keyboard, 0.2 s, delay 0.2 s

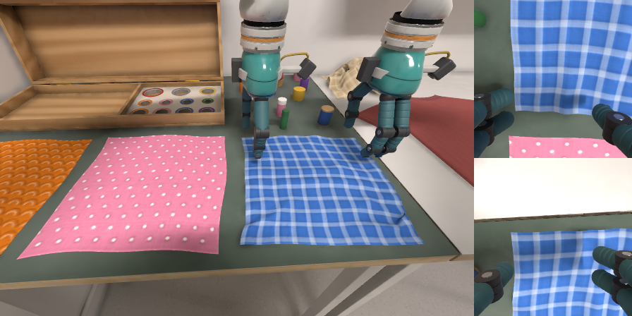R 229 221 311, 1 100 0, 5 0 -100, 71, tips 0 -44 146, 12 44 147, -12 43 146. L 33 224 315, -1 100 1, 6 1 -100, 71, tips 0 45 146, 12 -43 146, -12 -43 147. Base. Head -3 42. Camera 264, 0 67 74, 100 0 0

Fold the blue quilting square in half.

R> a2 s13 L> d3 s14
